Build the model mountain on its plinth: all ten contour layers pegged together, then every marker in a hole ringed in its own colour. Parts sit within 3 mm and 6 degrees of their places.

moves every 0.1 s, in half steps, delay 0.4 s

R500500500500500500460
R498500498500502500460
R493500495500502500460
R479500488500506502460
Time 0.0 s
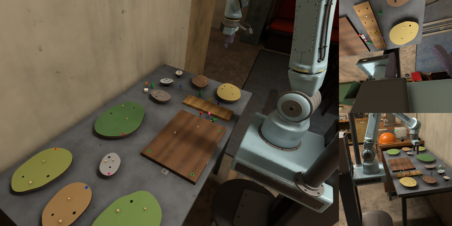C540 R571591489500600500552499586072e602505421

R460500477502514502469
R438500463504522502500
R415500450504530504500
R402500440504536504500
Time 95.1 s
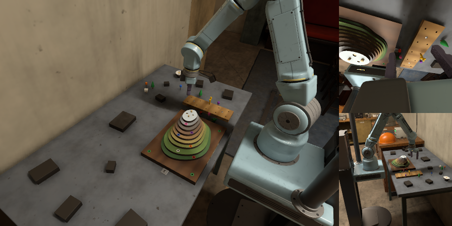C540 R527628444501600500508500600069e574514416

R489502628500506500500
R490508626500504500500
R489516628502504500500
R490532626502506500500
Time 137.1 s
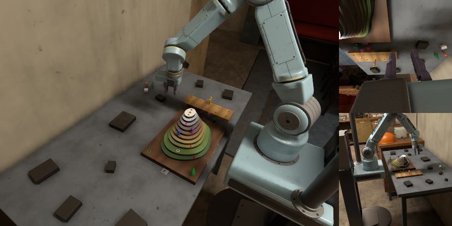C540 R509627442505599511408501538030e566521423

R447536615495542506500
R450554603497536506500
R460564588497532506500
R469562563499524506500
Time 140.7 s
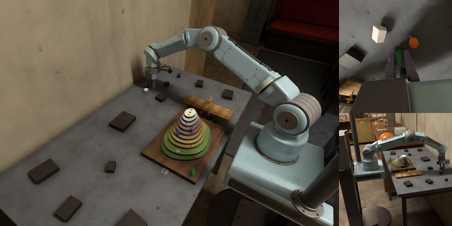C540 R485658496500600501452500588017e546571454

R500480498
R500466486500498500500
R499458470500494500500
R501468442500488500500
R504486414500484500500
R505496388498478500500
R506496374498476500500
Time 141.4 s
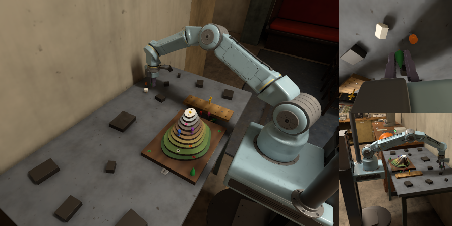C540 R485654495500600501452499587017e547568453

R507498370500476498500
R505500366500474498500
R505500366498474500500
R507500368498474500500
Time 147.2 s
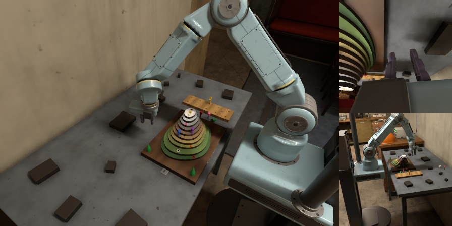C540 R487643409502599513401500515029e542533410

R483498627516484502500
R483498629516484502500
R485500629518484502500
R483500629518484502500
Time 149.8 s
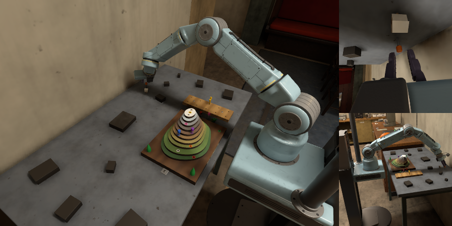C540 R477652501488586549403500476024e542560443

hold
hold
R500500500500500500476
hold
hold
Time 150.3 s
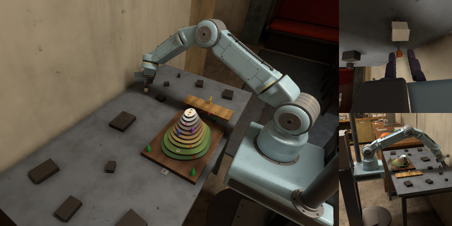C540 R476655501488586549403500476024e541562443

hold
hold
hold
hold
hold
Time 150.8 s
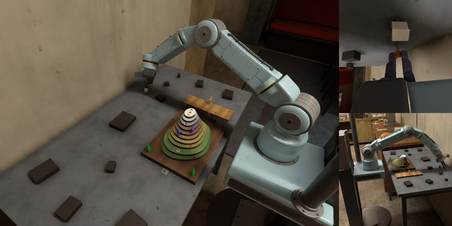C540 R476655501488586549403500476011e541562443

R500496500
R500486498
R501462492
R506436483
R517414462500502500500
R529402439500504500500e539408460
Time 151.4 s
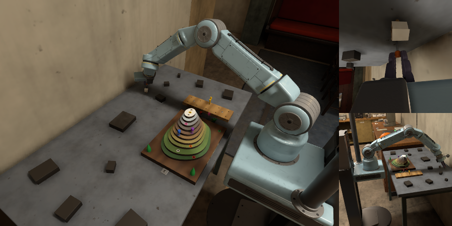C540 R476654501488586549403500476011e541562443

R540400412498506500500
R551408393498508498500
R554432381500508498500
R554458377500510498500
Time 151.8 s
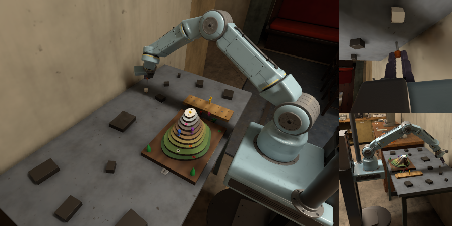C540 R478641497488586550403499477011e545551439

R556480378498510498500
R554494377498508498500
R554500377500508500500
R556502378500508500500
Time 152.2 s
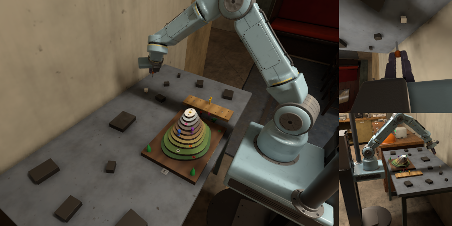C540 R488622475490586550402499481011e555529424

R556502380498508500500
R554502379498508498500
R554502377500510498500
R554502377500510500500
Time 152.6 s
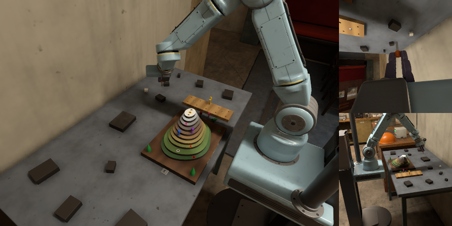C540 R499619448493586550401499487011e561518408

R556502378498508500500
R554502381498508498500
R552506385500508498500
R546512397500506500500
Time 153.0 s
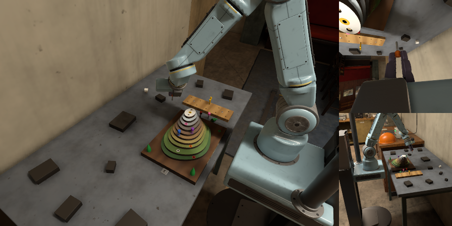C540 R511619421496586550400499493011e567512395

R535528422500506500500
R524546446e455520487
R511562471498502498500
R504568486
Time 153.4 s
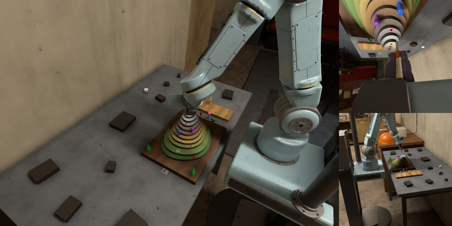C540 R523619395499586550400499499011e570509385

R501562494
R500550498
R500532500
R498514500
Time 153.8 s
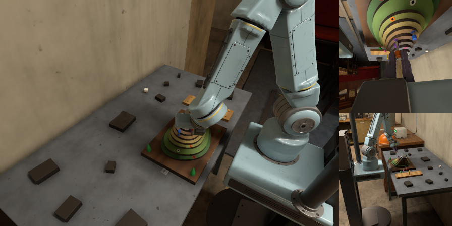C540 R528629383500586550400499502011e562513381

R500504500
R500502500
hold
hold
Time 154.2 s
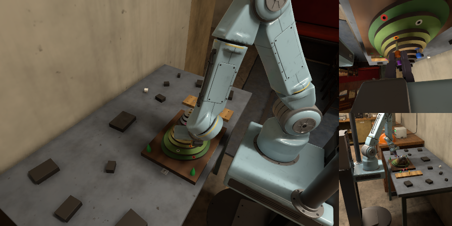C540 R529640382501587550400500502011e551520379

hold
hold
R500502500500500498500
R498504500500500496500
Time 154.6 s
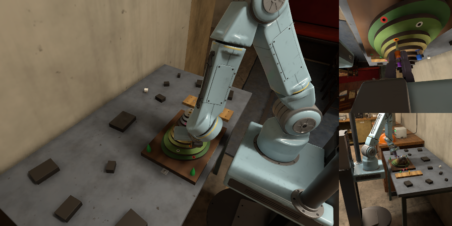C540 R529640382501587550400499502011e551520379

R498506500500500496500
R500506500
R502506500500500498500
R500508500
R500510500
R500510500
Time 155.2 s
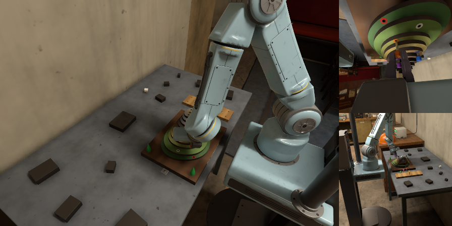C540 R528641382502586550400502502011e549521379

R500510500
R500508500
hold
hold
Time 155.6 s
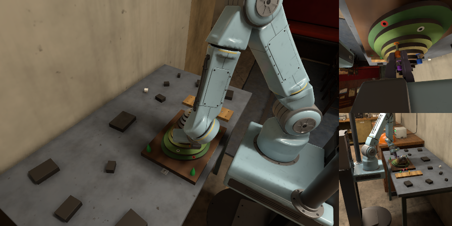C540 R528643382503586550400502502011e548523379

R500502500500500500511
R502500500
R502498500
hold
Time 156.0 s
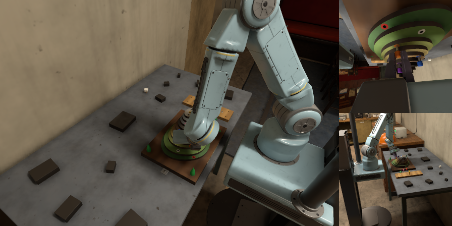C540 R528644382503586550400502502011e546523378

hold
hold
hold
hold
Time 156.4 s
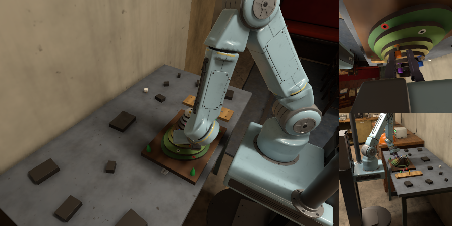C540 R529644382503586551400502502022e547523378

R502494500500500500509
R504482500
R504460500
R502440502
R497432510
R491436523498500500500
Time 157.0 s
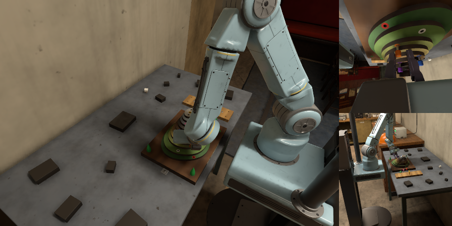C540 R529644382503586550400502502024e547523378

R481456546494502499500
R468476567494502499500
R456492586492502501500
R451498597490502501500
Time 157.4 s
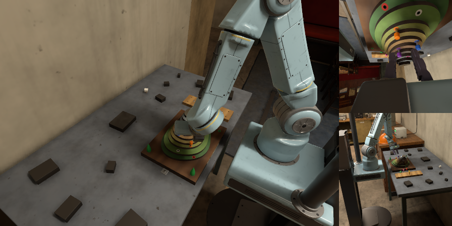C540 R529632383503586550400502502031e558515380

R450502605490502501500
R447502607490502503500
R447500607492502503500
R447500607492502501500
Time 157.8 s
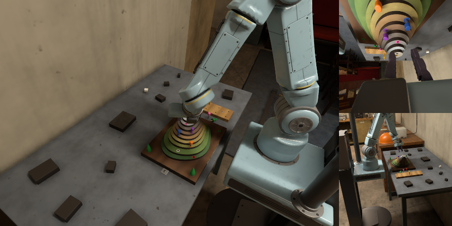C540 R522625396503589546400502503031e565512388

R448500605490502501500
R447500607490502503500
R447500607490502503500
R448504605490502503500
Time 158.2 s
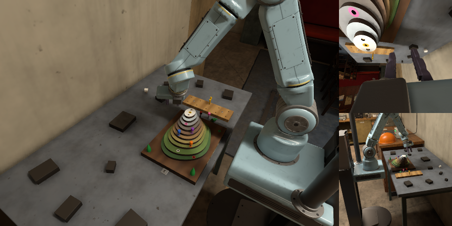C540 R511625420503592539400501505031e562515401

R448512605492502503500
R447524607492502503500
R447542607490502501500
R448560603490502501500
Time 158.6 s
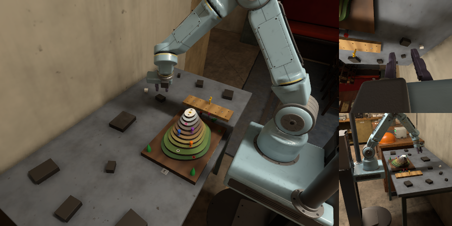C540 R500626444503595531400501507031e559522416

R453572593492502503500
R459576580494500503500
R471566555496500502500
R480552532
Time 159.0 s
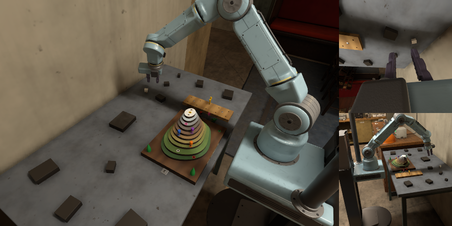C540 R489631468502597524400501508031e552536432

R490532515500500502500
R496516504
R498504500500500500500
hold
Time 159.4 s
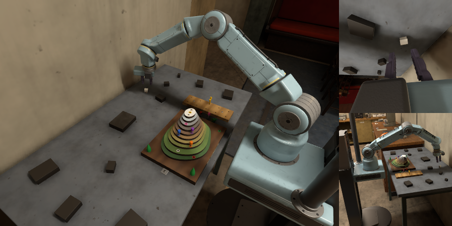C540 R481646485502598518400500509031e545557444

R500500500
hold
hold
R500502498
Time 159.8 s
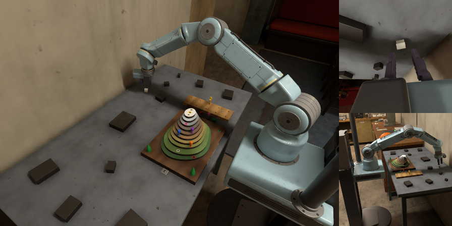C540 R479651487501598518400500509031e543562446

R500504498
R498512500500502500500
R498518500e499514508
R498520500
R500518500
R498514500
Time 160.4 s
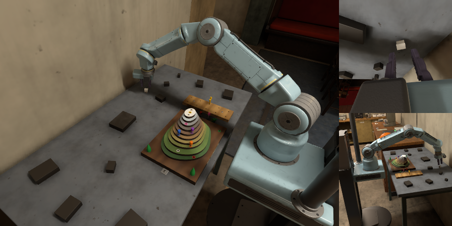C540 R479651487501598518400500509031e543562446

R498508500
hold
hold
hold
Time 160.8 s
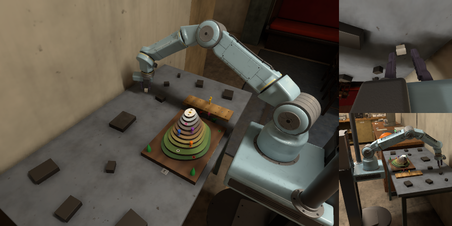C540 R479655487502598518401500510031e543565447

R500500500500500500469
hold
hold
hold
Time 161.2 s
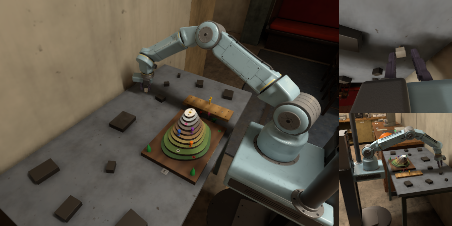C540 R479656487502598518401500510031e542565447

hold
hold
hold
hold
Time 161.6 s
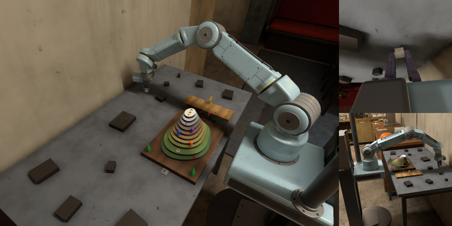C540 R479656487502598518401500510018e542565447

R500494500
R500484498
R501462492
R504438482500502500500
R515414461500504500500
R523402438500508500500
R530402413500510500500
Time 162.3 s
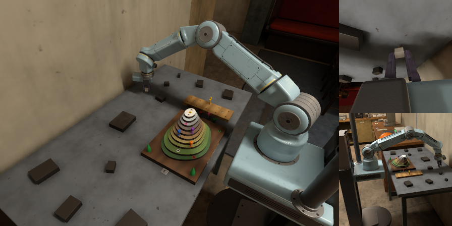C540 R479655487502598518401500510018e543564447

R536418395498512498500
R541444388498514498500
R543470386500514500500
R542488382500514500500
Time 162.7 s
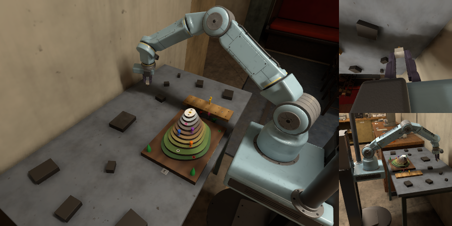C540 R481637479502598518401499513018e548549441

R542496382498514498500
R542500384498514498500
R541502386500514500500
R542502384500514500500
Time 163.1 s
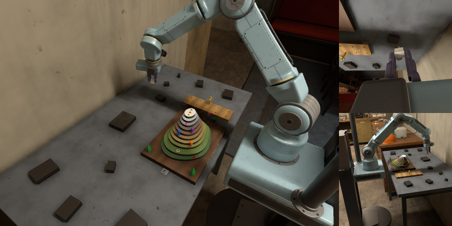C540 R489624455503598518403499523018e555530427

R542502384500514500500
R542504384500514500500
R541510386500514500500
R541528386498514500500
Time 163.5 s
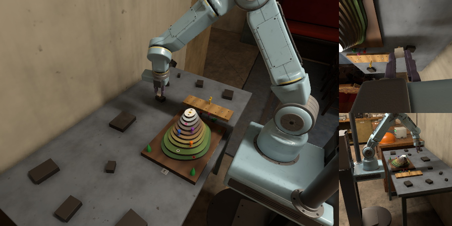C540 R498624429505598517406499533018e559521413

R539546390498512500500
R534560399500512500500
R530568413500510500500
R521562440500508500500
